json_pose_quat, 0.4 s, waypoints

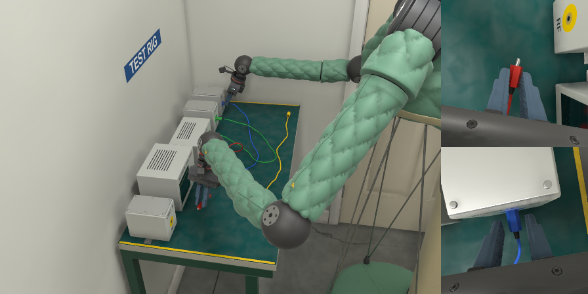R 890 -327 842, 40 11 -91, 27 -96 0, 28. L 647 360 856, 3 41 -91, 100 -1 3, 14. Base. Camera 23 1317 1878, 40 -72 -57, -89 -46 -5
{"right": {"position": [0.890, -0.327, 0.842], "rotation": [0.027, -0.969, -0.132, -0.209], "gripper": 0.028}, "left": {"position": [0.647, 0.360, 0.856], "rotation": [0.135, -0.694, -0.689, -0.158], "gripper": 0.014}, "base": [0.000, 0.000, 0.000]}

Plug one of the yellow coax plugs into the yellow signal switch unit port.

{"right": {"position": [0.830, -0.343, 0.886], "rotation": [0.002, -0.977, 0.000, -0.211]}, "left": {"position": [0.663, 0.295, 0.866], "rotation": [0.099, -0.829, -0.520, -0.182], "gripper": 0.000}, "base": [0.000, 0.000, 0.001]}
